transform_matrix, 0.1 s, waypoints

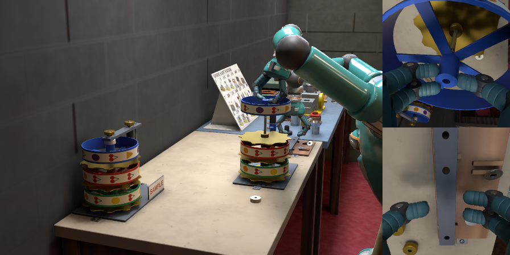R 429 -288 50, 0 0 -100, -100 -4 0, 37, tips 0 -28 130, 12 27 131, -12 26 131. L 453 129 267, 27 29 -92, -90 42 -14, 17, tips 0 19 130, 12 -16 132, -12 -14 131. Base. Camera 82 1750 597, 35 -90 -24, -93 -36 -1
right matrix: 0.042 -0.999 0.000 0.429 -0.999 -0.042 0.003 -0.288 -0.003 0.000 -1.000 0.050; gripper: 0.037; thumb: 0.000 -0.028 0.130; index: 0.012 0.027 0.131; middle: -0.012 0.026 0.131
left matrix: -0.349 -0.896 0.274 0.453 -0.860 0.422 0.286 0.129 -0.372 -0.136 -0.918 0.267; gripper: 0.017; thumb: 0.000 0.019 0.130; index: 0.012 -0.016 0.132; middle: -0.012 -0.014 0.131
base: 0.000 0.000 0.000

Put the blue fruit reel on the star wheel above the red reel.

right matrix: 0.042 -0.999 -0.001 0.428 -0.999 -0.042 0.002 -0.288 -0.002 0.000 -1.000 0.050; thumb: 0.000 -0.027 0.130; middle: -0.012 0.026 0.130
left matrix: -0.349 -0.896 0.274 0.453 -0.860 0.422 0.285 0.129 -0.371 -0.136 -0.918 0.263; gripper: 0.002; thumb: 0.000 0.002 0.119; index: 0.012 0.002 0.120; middle: -0.012 0.000 0.123
